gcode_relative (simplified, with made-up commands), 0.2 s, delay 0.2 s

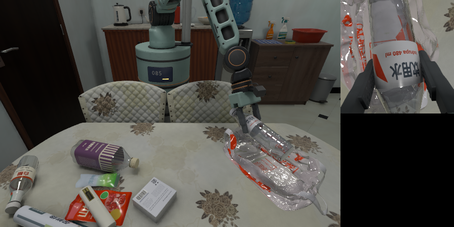R 671 376 151, 46 29 -84, 54 -84 1, 51. Camera 1172 159 507, -85 -9 -52, -9 100 -1

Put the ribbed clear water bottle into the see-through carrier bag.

G91 G1 X-0.7 Y6.8 Z-1.7 A0.0 B0.0 C0.0 S46.9
